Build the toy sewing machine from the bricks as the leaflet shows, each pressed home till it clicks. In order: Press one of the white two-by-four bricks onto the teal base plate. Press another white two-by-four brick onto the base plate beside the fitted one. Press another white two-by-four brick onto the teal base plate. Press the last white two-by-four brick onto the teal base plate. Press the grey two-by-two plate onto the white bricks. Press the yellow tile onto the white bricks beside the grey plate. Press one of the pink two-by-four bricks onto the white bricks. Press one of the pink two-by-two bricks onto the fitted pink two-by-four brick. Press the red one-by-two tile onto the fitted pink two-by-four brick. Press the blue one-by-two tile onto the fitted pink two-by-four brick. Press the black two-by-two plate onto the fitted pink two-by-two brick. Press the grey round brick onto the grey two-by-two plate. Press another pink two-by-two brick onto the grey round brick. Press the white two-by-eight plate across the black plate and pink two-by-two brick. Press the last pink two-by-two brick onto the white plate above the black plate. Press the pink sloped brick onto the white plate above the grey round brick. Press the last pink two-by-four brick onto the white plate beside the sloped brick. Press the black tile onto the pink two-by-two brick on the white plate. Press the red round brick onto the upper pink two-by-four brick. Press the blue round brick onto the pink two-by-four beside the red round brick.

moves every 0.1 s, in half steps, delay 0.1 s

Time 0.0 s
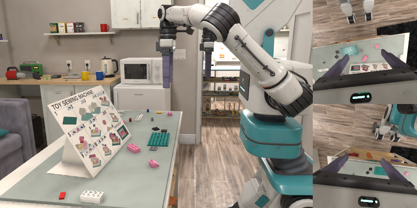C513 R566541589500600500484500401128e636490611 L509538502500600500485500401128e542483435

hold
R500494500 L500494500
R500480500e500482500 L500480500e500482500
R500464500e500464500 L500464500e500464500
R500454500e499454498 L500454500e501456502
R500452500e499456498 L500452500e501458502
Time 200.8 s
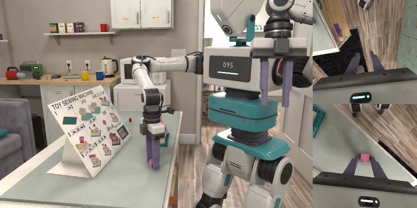C513 R493612477500600500539500408049e480523548 L576539415496598481598500482041e645498404

R500498500500500500460
R500500500500500500460
hold
R500500500500500500460
R500500500500500500490
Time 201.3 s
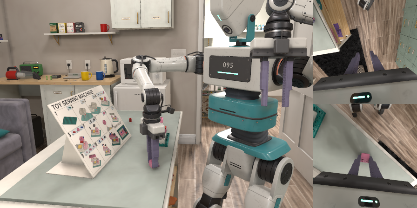C513 R493611477500600500539500408031e480523548 L576539415496598481598500482041e645498404

R500500500500500500490
R500500500500500500490
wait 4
R501478507500512500500
R502456514500524500500
R502448532500540500500
R505452549500552500500e490460551
R506456561500562500500e491462558
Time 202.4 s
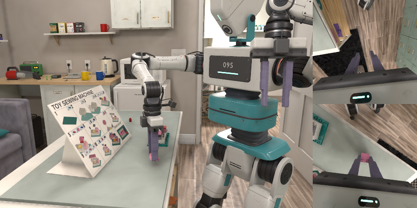C513 R494603482500600500517500401031e478516555 L576539415496598481598500482041e645498404

R507460566501566498500
R507464566501572498500
R507468566503576499500
R506470568503580499500
R507470571501582498500
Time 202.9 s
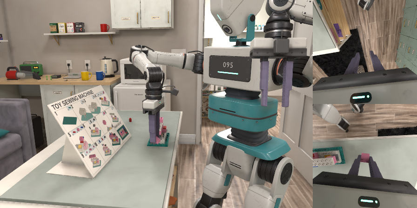C513 R496592502500600500446500416031e477510573 L576539415496598481598500482041e645498404

R506472572500580500500e510484570
R506476572502578501500e513486569
R507478571503574499500e515492568
R509480572501570498500e520498572
R507486575501566498500
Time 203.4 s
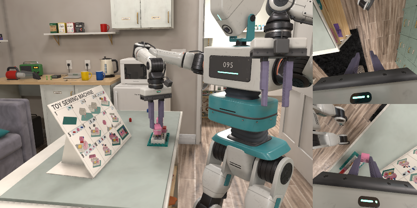C513 R498585521500600499404500472031e481508594 L576539415496598481598500482041e645498404

R507496571501560498500
R505514552502548501500
R503528530502536501500
R500526513503520499500
R500518504
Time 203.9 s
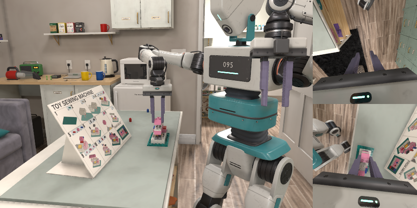C513 R499588533500600500401500511031e485512607 L576539415496598481598500482041e645498404

R500508500
hold
hold
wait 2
R500504500499500502500
R499508497
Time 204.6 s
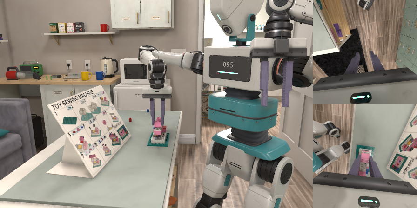C513 R499590533500600500401500511031e485512606 L576539415496598481598500482041e645498404

R500508500
R500506500
R500508500
R500512500
R500514500
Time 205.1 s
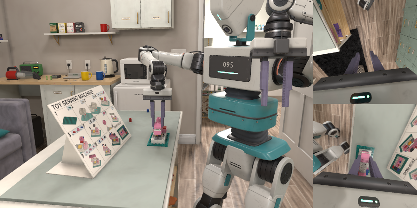C513 R499592533499600500401499512031e485513606 L576539415496598481598501482041e645498404

R500518500
R500514500
hold
R500508500
R500502500
